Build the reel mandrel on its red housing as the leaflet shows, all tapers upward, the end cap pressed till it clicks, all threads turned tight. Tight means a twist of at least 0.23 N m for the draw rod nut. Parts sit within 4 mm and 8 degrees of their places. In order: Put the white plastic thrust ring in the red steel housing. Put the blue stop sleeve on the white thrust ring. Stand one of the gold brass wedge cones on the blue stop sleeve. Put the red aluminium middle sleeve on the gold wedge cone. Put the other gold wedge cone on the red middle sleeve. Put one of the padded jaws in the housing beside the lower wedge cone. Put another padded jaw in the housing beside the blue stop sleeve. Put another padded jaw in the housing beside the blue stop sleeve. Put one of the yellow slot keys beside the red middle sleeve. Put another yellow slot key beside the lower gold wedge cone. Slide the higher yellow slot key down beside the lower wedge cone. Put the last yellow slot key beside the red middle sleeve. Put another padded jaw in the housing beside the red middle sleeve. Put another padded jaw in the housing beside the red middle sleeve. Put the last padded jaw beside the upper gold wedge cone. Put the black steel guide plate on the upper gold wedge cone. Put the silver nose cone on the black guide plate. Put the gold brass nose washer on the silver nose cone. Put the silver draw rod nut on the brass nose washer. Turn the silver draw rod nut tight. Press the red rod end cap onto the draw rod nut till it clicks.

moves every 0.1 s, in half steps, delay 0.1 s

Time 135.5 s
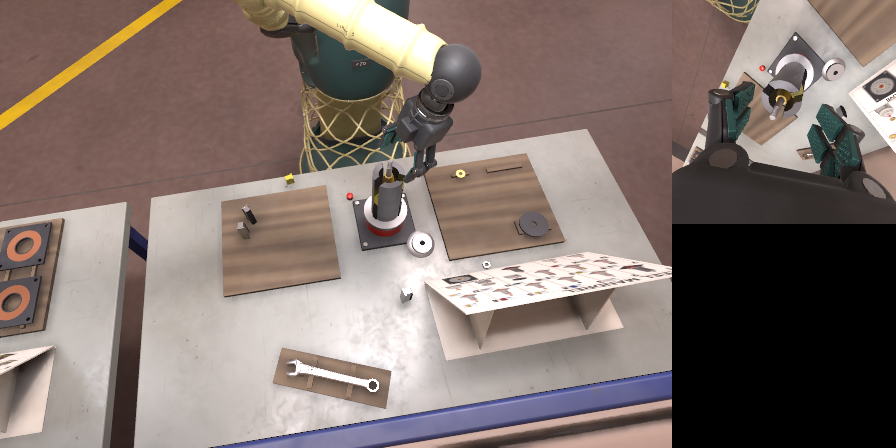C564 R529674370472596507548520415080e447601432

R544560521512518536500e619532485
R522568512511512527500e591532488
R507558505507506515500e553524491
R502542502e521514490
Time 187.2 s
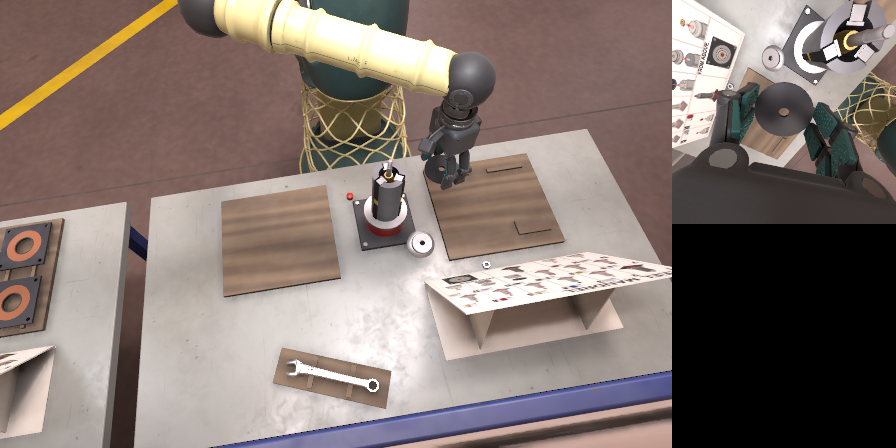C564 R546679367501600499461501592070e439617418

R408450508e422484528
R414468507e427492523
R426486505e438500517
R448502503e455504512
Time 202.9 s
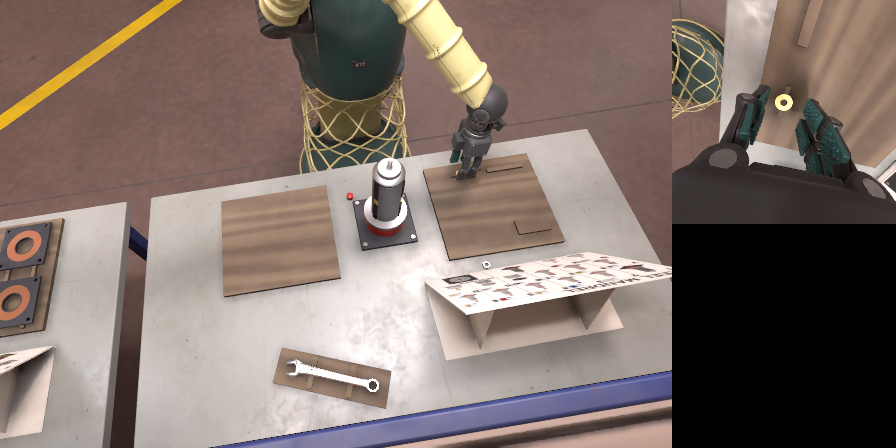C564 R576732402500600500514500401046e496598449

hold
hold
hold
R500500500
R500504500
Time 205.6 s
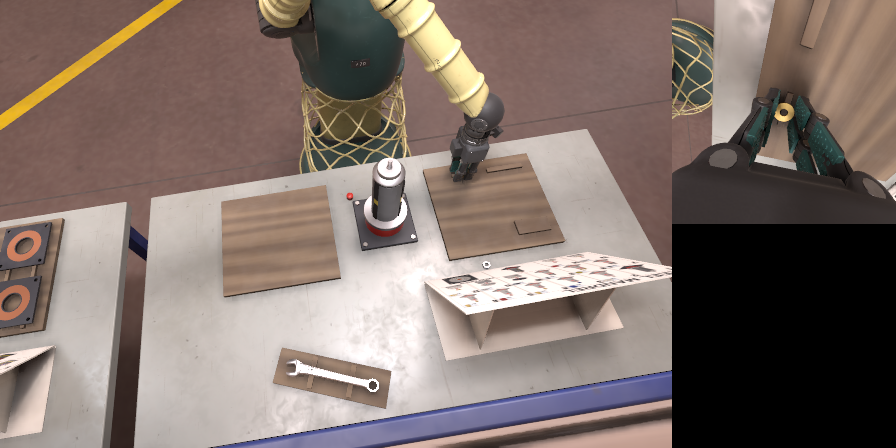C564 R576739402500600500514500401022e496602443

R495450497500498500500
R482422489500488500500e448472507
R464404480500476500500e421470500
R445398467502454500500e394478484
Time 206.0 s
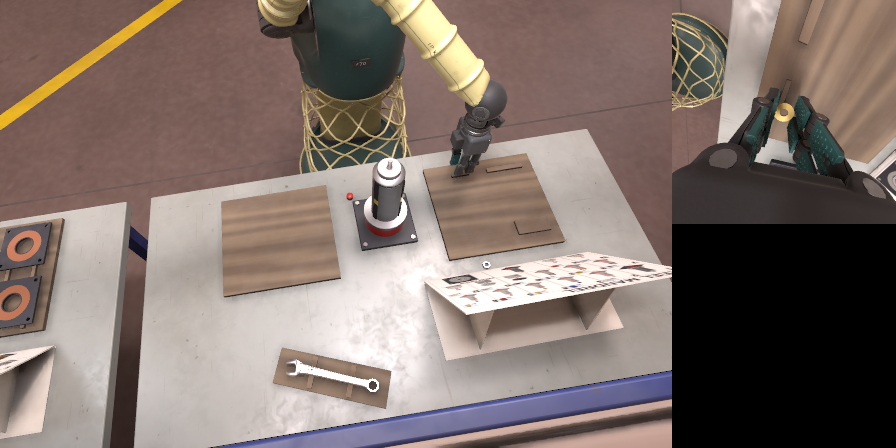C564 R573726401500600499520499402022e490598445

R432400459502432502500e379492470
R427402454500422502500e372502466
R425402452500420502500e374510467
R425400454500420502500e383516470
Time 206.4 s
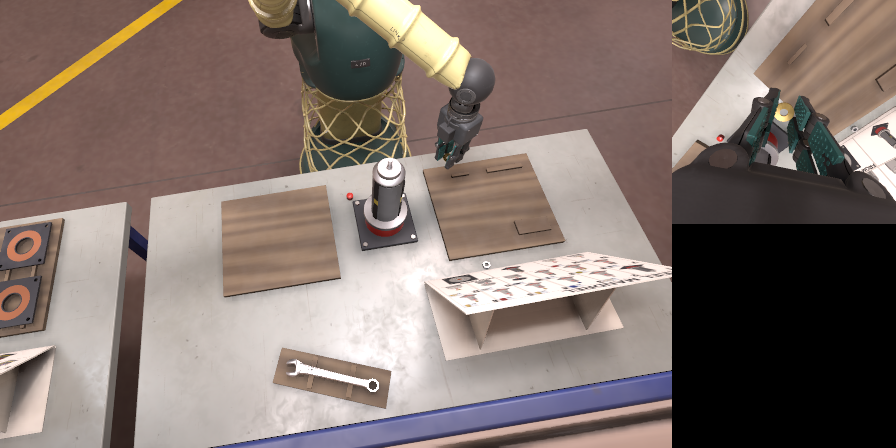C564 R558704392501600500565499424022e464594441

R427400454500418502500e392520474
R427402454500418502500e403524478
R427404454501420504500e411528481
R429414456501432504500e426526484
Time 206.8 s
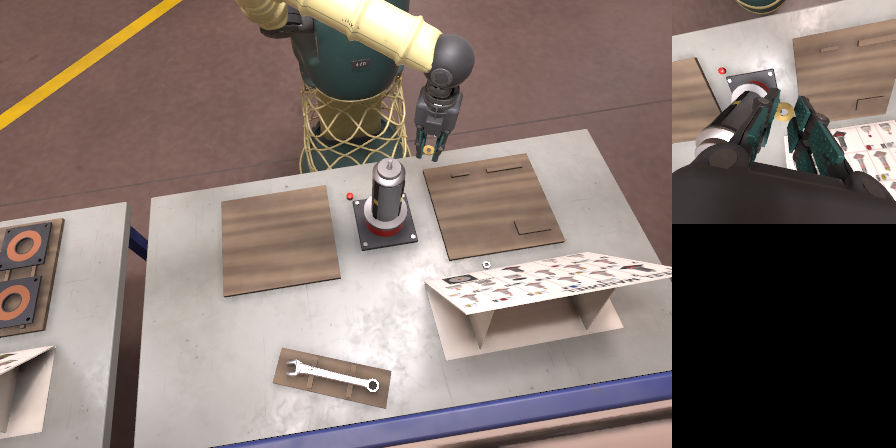C564 R542682382501600500597499476022e439598436

R431428455500444502500e437522489
R434458457500464502500e448520491
R437486462500480502500
R454502471
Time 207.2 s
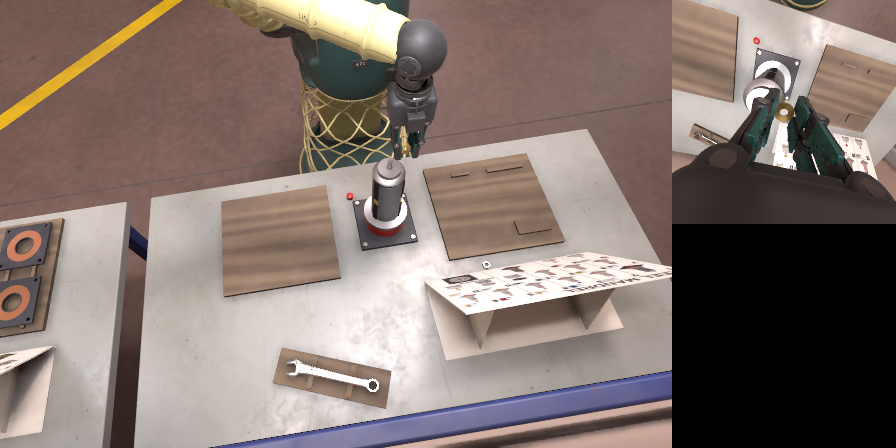C564 R527670373500600500599500511022e424604433

R475508484
R491508493
hold
hold
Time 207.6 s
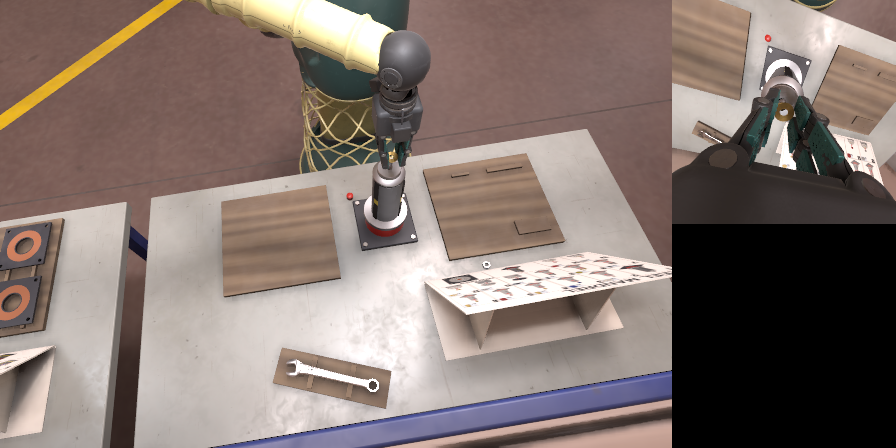C564 R521671370500600500599500514022e420605433

hold
R500500500
R498506500
R498510500
R498510500502500498500
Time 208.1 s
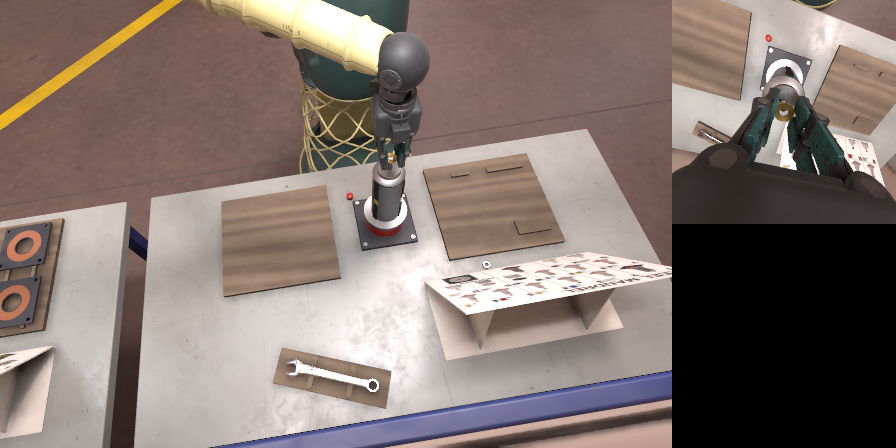C564 R521672370500600500599500513022e420605433

R498510500
R500510500
R500510500
R500512500
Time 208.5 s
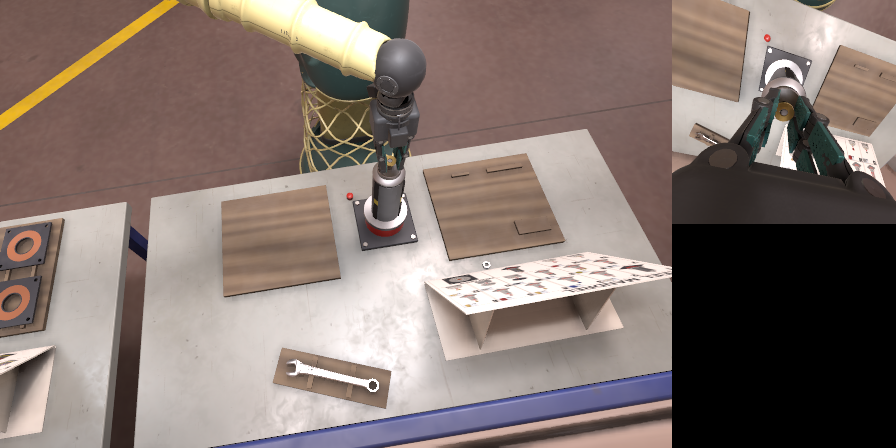C564 R521674369501600500599499513022e419606432

R500512500e497510492
R500510500
R502510500
R502510502
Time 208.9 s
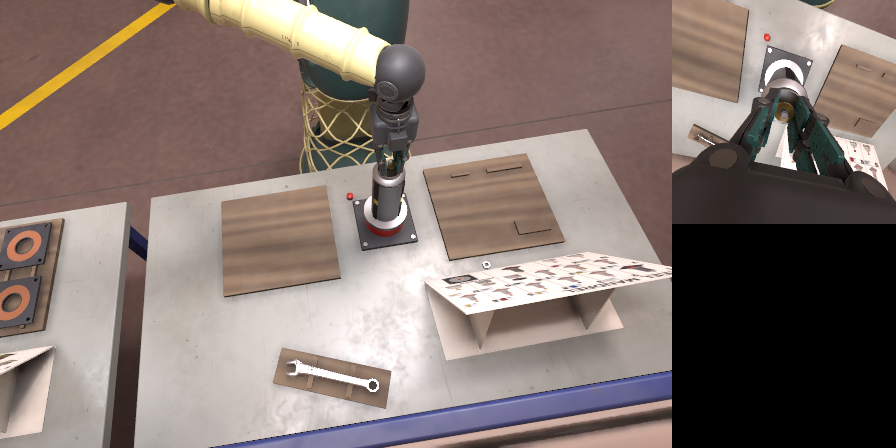C564 R521677369501600500599499513022e418608431

R500508502
hold
hold
hold
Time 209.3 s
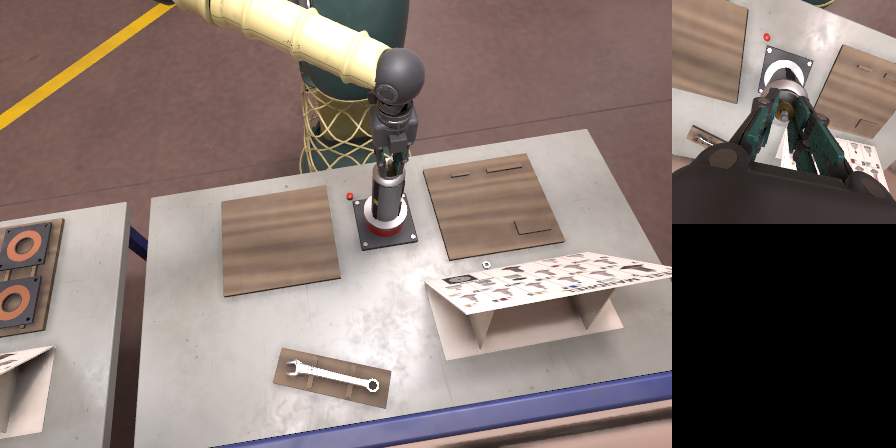C564 R521678369501600500599499513022e418608431

R502500500500500500516
hold
hold
hold
R500492502
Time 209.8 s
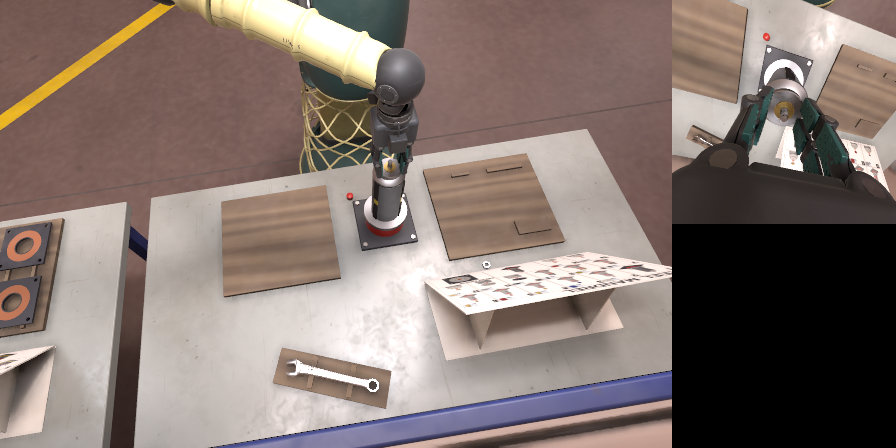C564 R521678369501600500599499513038e418608431

R500472502
R504454499
R511448496500498500500e515490503
R524454488502494502497e529498491
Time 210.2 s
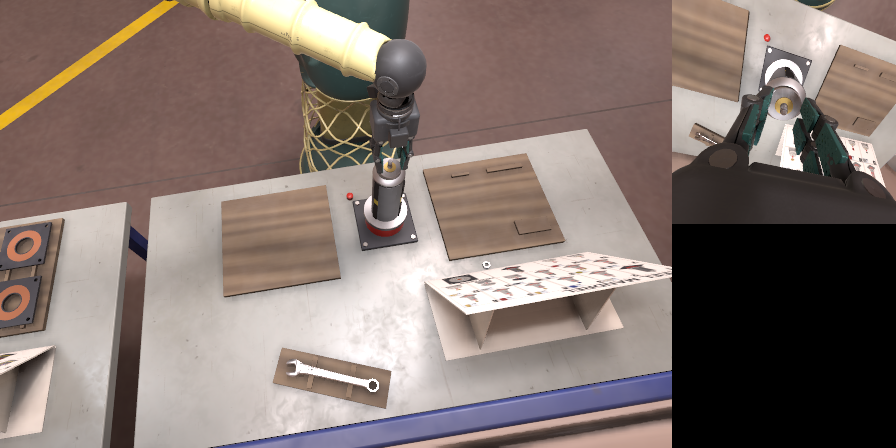C564 R521673369501600500599499514038e419606432

R546478476507480503500e556512472
R568504470513462504500e577530452
R569530468518442509500e590550435
R562548471520426513500e596562432
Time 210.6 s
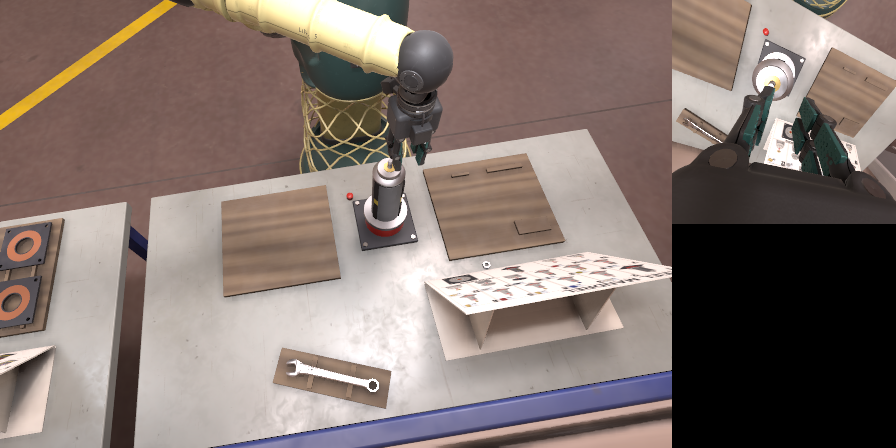C564 R530667365499600506596499529035e430609427

R552556475521418517500e599564442
R549556477520416519500
R549556479516414522500e619526483
R545554478513416526500e626496514
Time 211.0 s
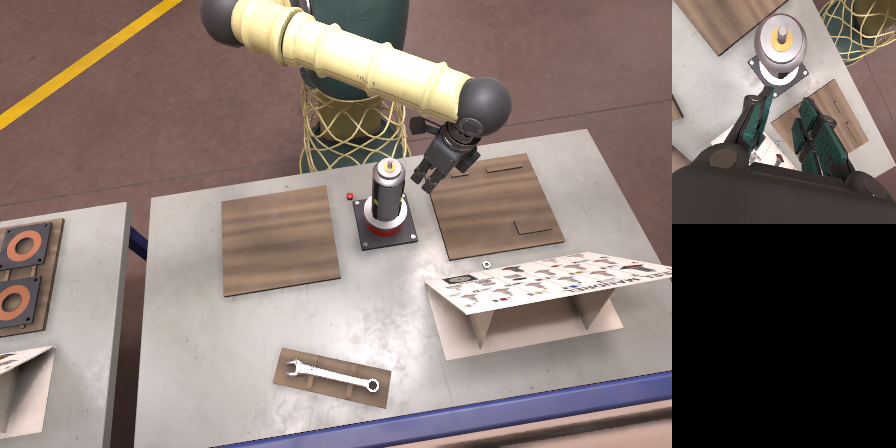C564 R542678359481597516563499578035e452622414

R545550478507416527500e627486529
R546550476503414528500e608498524
R544552474499414529500e582510514
R544554472493416528500e559510510
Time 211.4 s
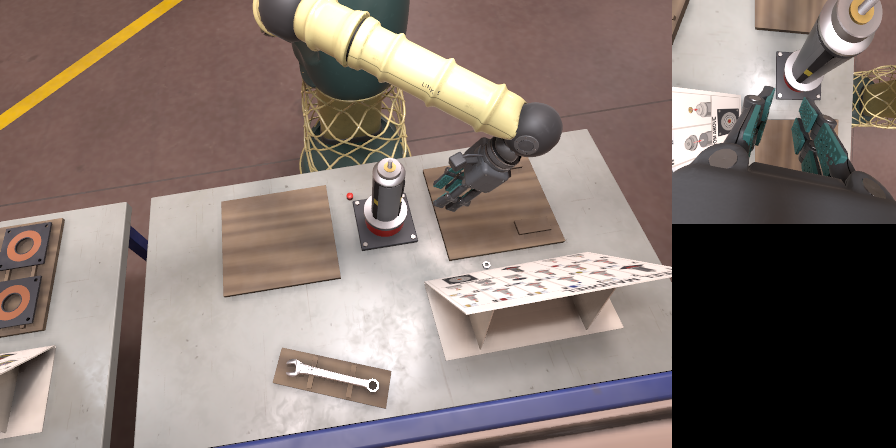C564 R552689353456590502504499600035e478622417

R546552474488414526500e543502513
R548550475486414525500e527496514
R548550473481414522500e512490512
R548550471479414518500e500486510
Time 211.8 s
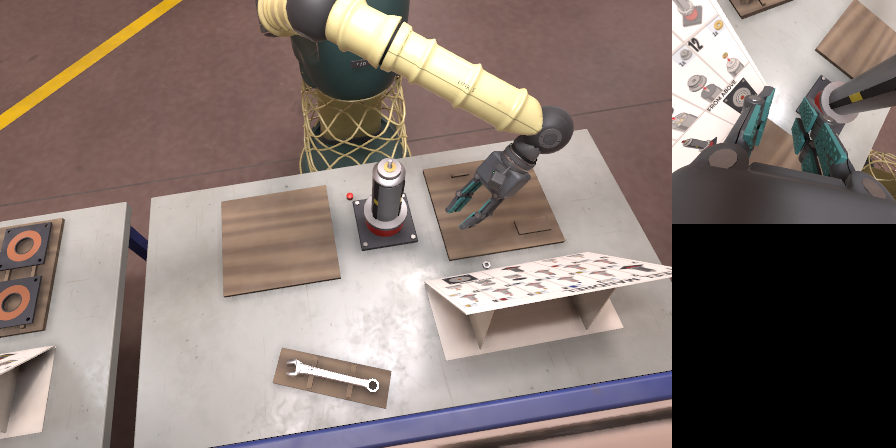C564 R562701347449579466443499582035e488624419

R548550473476414516500e487486506
R552554475474414513500e480490500
R556560472473414507500e474498490
R555568476476422502500e475512482
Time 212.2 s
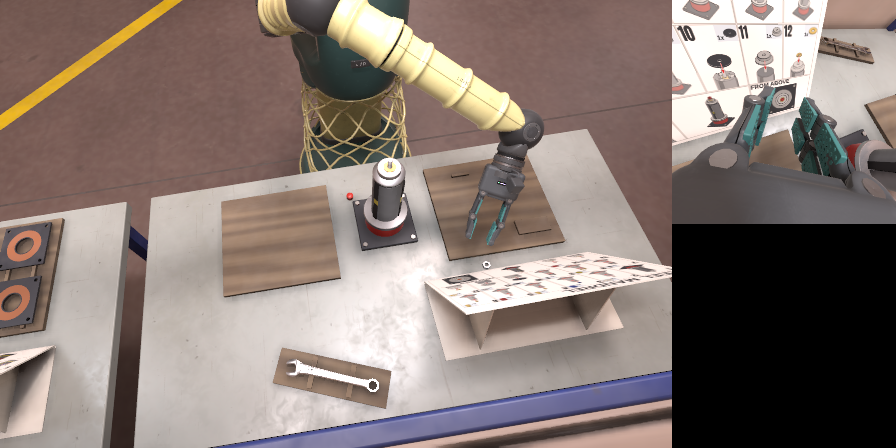C564 R573712341475564428405499532035e487622420

R544576484484442501500e486528476
R529576491492464499500e497538474
R515560495496482499500e502532479
R506542499
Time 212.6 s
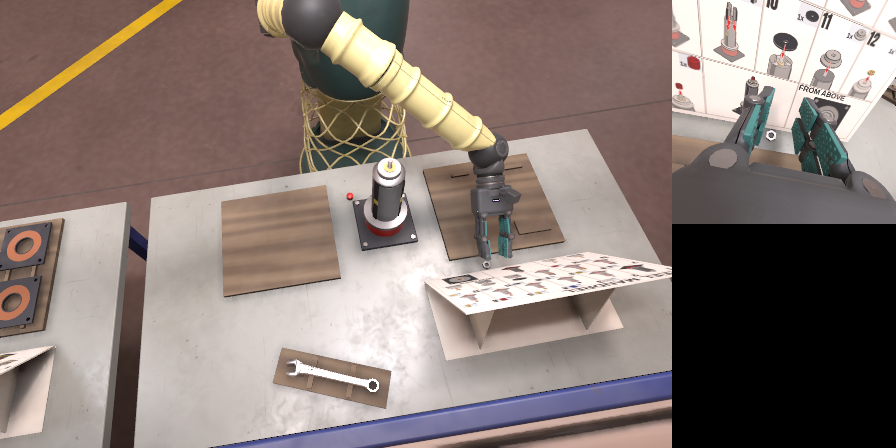C564 R583727336508554416400499490035e485627416

R500520500500498498500
hold
hold
hold
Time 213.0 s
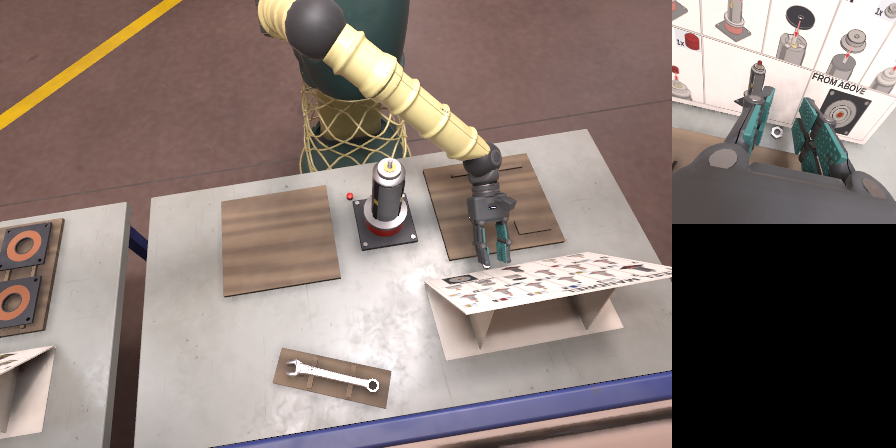C564 R583733336511553416401500487035e486630414

hold
R500506500
R500510500
R500510500500498500500
R500510500
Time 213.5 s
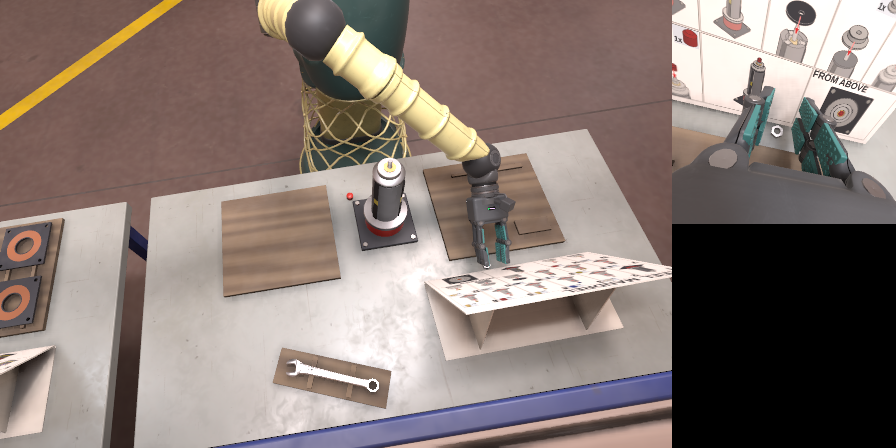C564 R583734336511553416401500487035e486631414

R498510500
R500510500
R500510500500498500500
R500510500
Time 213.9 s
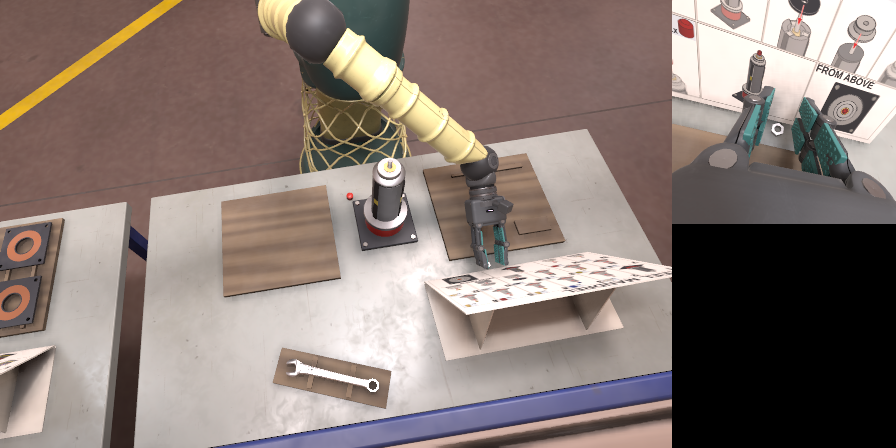C564 R583736336511553416401500486035e486632413

R500510500
R500510500e499512492
R500510500
R500508500
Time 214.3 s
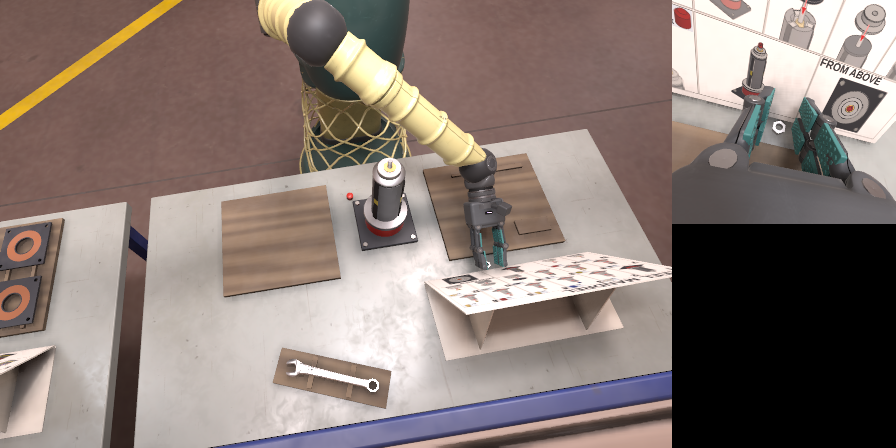C564 R583739336512553416401500486035e486633412

R500506500
R500504502
R500504500
R500504500
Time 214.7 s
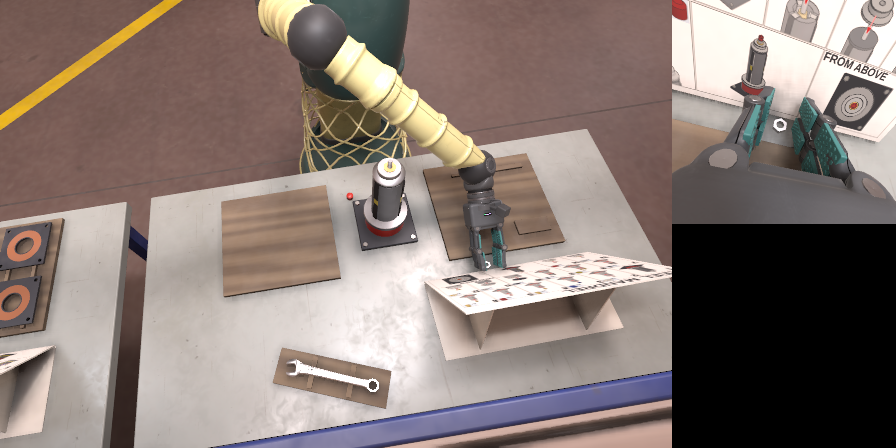C564 R583740336512553416401500486035e487634412

R500500500
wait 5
R500500502500500500476
hold
R500498500
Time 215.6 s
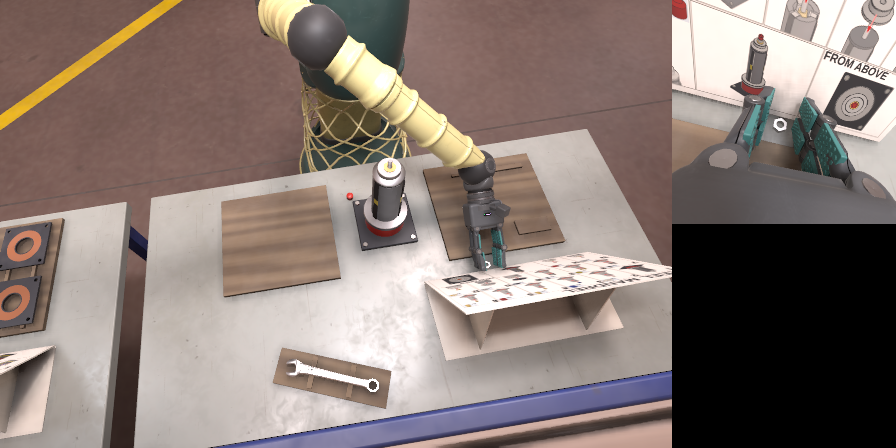C564 R583740336512553416401500486035e487634412

hold
hold
hold
R500500500500500500494
hold
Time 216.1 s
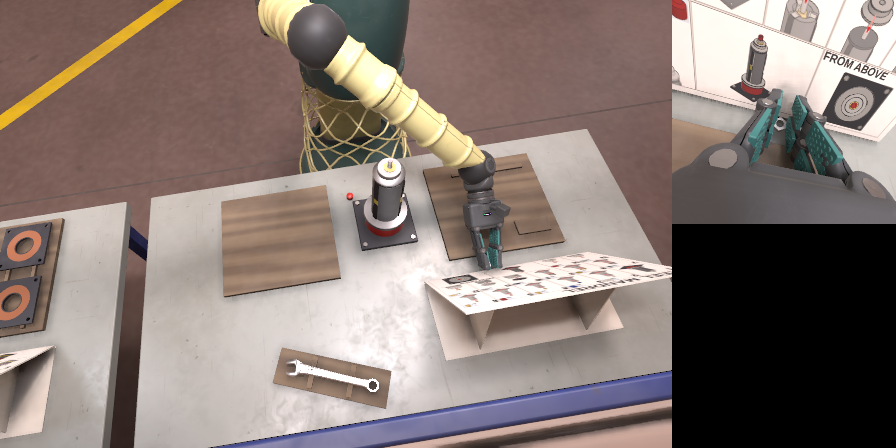C564 R583740336512553416401500486016e487634412

hold
hold
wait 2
R498478500
R496454503
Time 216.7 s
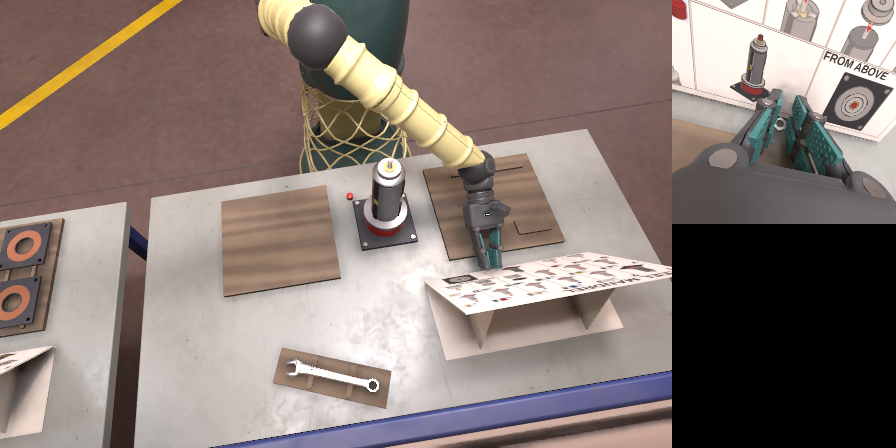C564 R583740336512553416401500486016e487634412

R485428509e471454519
R470416515e454442524
R453414522e440432531
R442418530e433432534
